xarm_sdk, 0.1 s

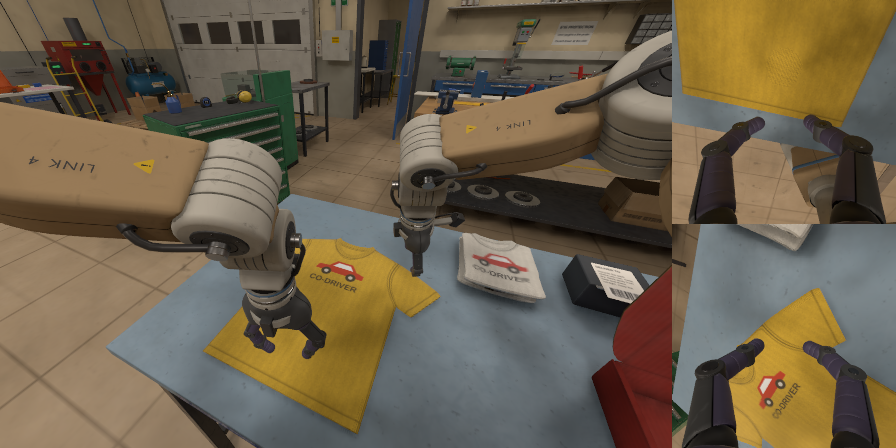R 513 -259 113, 29 -22 -93, -94 13 -32, 45, tips 0 -31 146, 0 30 146. L 347 23 107, 4 -2 -100, -31 -95 0, 45, tips 0 31 146, 0 -31 147. Base. Head -10 35. Camera 116 -17 510, 80 -14 -58, -17 -99 0
right.set_servo_cartesian([512.7, -259.4, 113.0, -160.8, -9.8, -101.5])
right.set_gripper_position(303)
right.move_thumb(0.0, -31.5, 146.2)
right.move_index(0.0, 30.1, 146.3)
left.set_servo_cartesian([347.3, 22.6, 107.0, 179.8, -2.7, -18.2])
left.set_gripper_position(305)
left.move_thumb(0.0, 31.3, 146.1)
left.move_index(0.0, -30.5, 146.6)
base.move(0.0, 0.0, 0.0)
head.move(-9.9, 35.0)

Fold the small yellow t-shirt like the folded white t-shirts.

right.set_servo_cartesian([532.0, -253.4, 110.6, -160.5, -14.8, -93.6])
right.set_gripper_position(309)
right.move_thumb(0.0, -31.3, 145.7)
right.move_index(0.0, 30.9, 146.4)
left.set_servo_cartesian([341.0, 18.1, 100.7, 179.9, -3.1, -20.2])
left.set_gripper_position(309)
left.move_thumb(0.0, 31.2, 146.0)
left.move_index(0.0, -30.6, 146.1)
